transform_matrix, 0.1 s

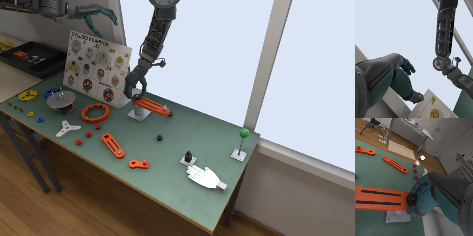R 289 -62 909, 0 0 -100, -92 38 0, 38, tips 15 21 124, 23 74 126, 6 74 126, -10 40 66. L 327 98 1172, 45 -31 -84, -69 47 -55, 65, tips 15 -7 125, 21 -86 126, 4 -87 125, -12 -88 122. Base. Camera -359 -709 1555, 63 42 -66, 55 -83 0
right matrix: -0.381 -0.924 0.002 0.289 -0.924 0.381 -0.002 -0.062 0.001 -0.002 -1.000 0.909; gripper: 0.038; thumb: 0.015 0.021 0.124; index: 0.023 0.074 0.126; middle: 0.006 0.074 0.126; ring: -0.010 0.040 0.066
left matrix: -0.567 -0.689 0.452 0.327 -0.824 0.473 -0.313 0.098 0.002 -0.550 -0.835 1.172; gripper: 0.065; thumb: 0.015 -0.007 0.125; index: 0.021 -0.086 0.126; middle: 0.004 -0.087 0.125; ring: -0.012 -0.088 0.122
base: 0.000 0.000 0.000

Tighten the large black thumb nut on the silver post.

right matrix: -0.442 -0.897 0.002 0.288 -0.897 0.442 -0.002 -0.062 0.001 -0.002 -1.000 0.910; gripper: 0.029; thumb: 0.015 0.025 0.124; index: 0.024 0.068 0.126; middle: 0.006 0.070 0.126; ring: -0.010 0.040 0.065
left index: 0.021 -0.086 0.125; ring: -0.013 -0.088 0.122
